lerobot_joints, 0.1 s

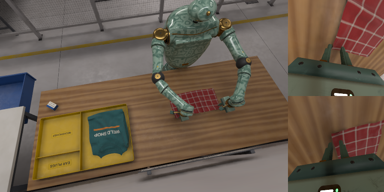R joints 83 19 -79 54 115 -112 -23, 599 -178 52, -13 1 -99, -99 -7 13, 21. L joints 85 18 -83 53 118 -109 -16, 595 164 50, -14 -1 -99, -99 -7 14, 28. Torso joints 289. Base. Camera 882 -489 1137, -42 5 -91, 18 98 -3
{"right_j1.pos": 83.3, "right_j2.pos": 18.9, "right_j3.pos": -78.9, "right_j4.pos": 53.6, "right_j5.pos": 115.5, "right_j6.pos": -112.0, "right_j7.pos": -23.5, "right_grip.pos": 19, "left_j1.pos": 85.0, "left_j2.pos": 17.8, "left_j3.pos": -83.5, "left_j4.pos": 53.5, "left_j5.pos": 118.2, "left_j6.pos": -109.1, "left_j7.pos": -15.8, "left_grip.pos": 26, "t1.pos": 288.8, "forward.pos": 0.0, "left.pos": 0.0, "turn_left.pos": 0.0}

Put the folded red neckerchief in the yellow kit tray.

{"right_j1.pos": 83.5, "right_j2.pos": 19.6, "right_j3.pos": -78.2, "right_j4.pos": 57.2, "right_j5.pos": 114.7, "right_j6.pos": -112.8, "right_j7.pos": -28.5, "right_grip.pos": 22, "left_j1.pos": 85.9, "left_j2.pos": 21.1, "left_j3.pos": -84.9, "left_j4.pos": 61.9, "left_j5.pos": 118.3, "left_j6.pos": -107.5, "left_j7.pos": -3.4, "left_grip.pos": 29, "t1.pos": 288.7, "forward.pos": 0.0, "left.pos": 0.0, "turn_left.pos": 0.0}
